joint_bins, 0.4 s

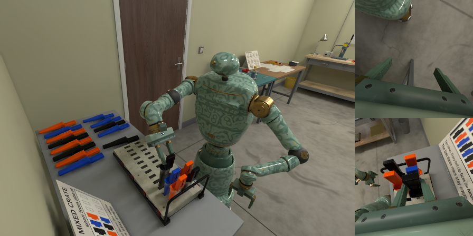R joints 102 -11 -46 23 -133 96 -79, 687 80 1007, 12 59 -80, 98 -19 0, 35. L joints 9 55 -32 115 70 -94 68, 339 327 627, 0 0 -100, 0 100 0, 110. Torso joints 229. Base. Camera 1102 440 1515, -68 -54 -49, -64 76 6

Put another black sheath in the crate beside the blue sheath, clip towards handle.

113 137 125 150 127 124 136 69 128 128 128 128 128 128 128 255 128 128 128 128
